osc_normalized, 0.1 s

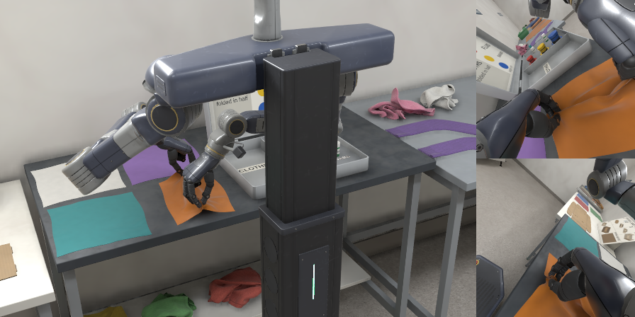R 260 97 40, 0 0 -100, 1 100 0, 0, tips 16 40 123, 23 55 125, 6 54 125, -10 44 56, -22 42 51. L 444 85 38, 0 1 -100, 1 100 1, 0, tips 17 -53 120, 24 -67 125, 6 -66 124, -10 -43 56, -22 -41 51. Base. Camera -1145 629 924, 81 -38 -45, -44 -90 -3

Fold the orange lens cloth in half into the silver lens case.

[0.001, -0.016, 0.035, 0.000, 0.000, 0.000, 1.00, 0.000, 0.006, 0.001, 0.000, -0.009, -0.001, 0.000, 0.000, 0.000, 0.000, 0.000, 0.000, 0.000, 0.000, 0.000, -0.001, -0.005, 0.038, 0.000, 0.000, 0.000, 1.00, 0.000, 0.000, 0.000, 0.000, 0.000, 0.000, 0.000, 0.000, 0.000, 0.000, 0.000, 0.000, 0.000, 0.000, 0.000, 0.000, 0.000, 0.000]
